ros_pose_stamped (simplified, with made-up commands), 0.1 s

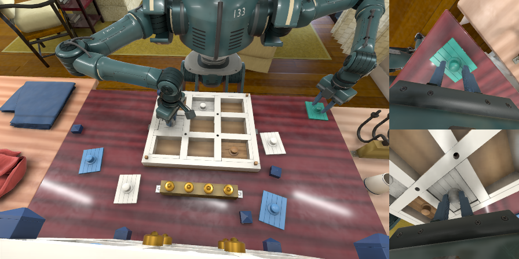R 350 -159 57, -7 -14 -99, 91 -41 0, 23. L 230 442 33, 0 0 -100, 86 52 0, 38. Base. Camera 732 -32 599, -54 -5 -84, -7 100 -2
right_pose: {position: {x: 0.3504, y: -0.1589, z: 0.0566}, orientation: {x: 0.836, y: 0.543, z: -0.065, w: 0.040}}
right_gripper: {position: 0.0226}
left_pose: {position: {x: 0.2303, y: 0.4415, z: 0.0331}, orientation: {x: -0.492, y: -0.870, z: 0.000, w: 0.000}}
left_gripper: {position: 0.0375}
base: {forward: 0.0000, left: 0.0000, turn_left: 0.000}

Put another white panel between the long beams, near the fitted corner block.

right_pose: {position: {x: 0.3505, y: -0.1589, z: 0.0508}, orientation: {x: 0.836, y: 0.543, z: -0.065, w: 0.040}}
right_gripper: {position: 0.0005}
left_pose: {position: {x: 0.2303, y: 0.4415, z: 0.0271}, orientation: {x: -0.492, y: -0.870, z: 0.000, w: 0.000}}
base: {forward: -0.0001, left: 0.0000, turn_left: 0.000}
